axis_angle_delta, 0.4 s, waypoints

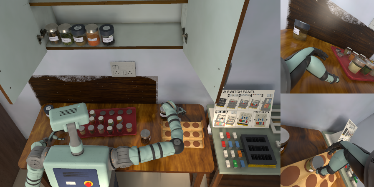R 518 -581 887, 0 0 -100, 50 -87 0, 58, tips 13 4 104, 18 74 105, 3 75 105. L 440 281 751, 25 -91 -34, -96 -27 0, 66, tips 13 0 104, 18 -78 105, 4 -79 105. Base. Camera -555 -401 2267, 68 6 -73, 4 -100 -4

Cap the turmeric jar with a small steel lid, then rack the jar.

right position: 0.0 0.0 0.0; gripper: 5.8; thumb: 0.0 -0.1 0.0; index: 0.0 0.0 0.0; middle: 0.0 0.0 0.0
left position: -0.1 -0.8 0.0; gripper: 6.6; thumb: 0.0 0.0 0.0; index: 0.0 0.0 0.0; middle: 0.0 0.0 0.0
base: 0.0 0.6 0.0
